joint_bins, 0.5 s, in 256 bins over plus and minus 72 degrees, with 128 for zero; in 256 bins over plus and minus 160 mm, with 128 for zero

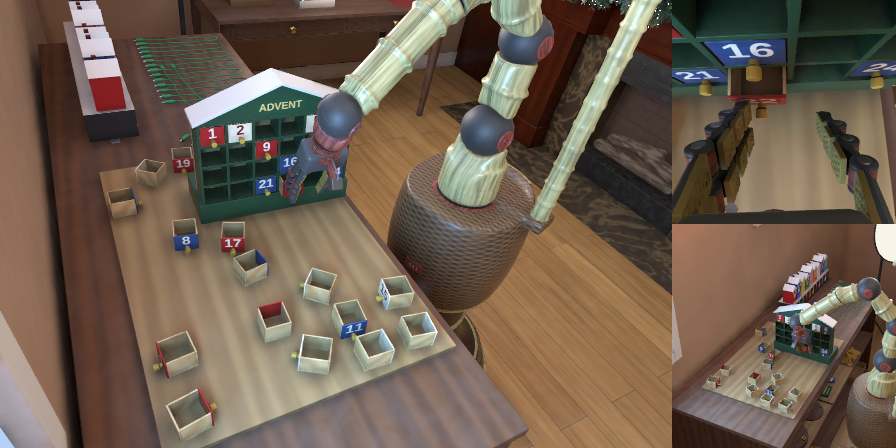R joints 10 -7 40 97 -29 58 119, 456 -188 104, -15 -40 -90, -94 35 0, 59. Torso joints 138. Camera 1095 444 778, -58 -48 -65, -70 70 11

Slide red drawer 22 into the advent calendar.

133 126 129 130 126 125 125 114 128
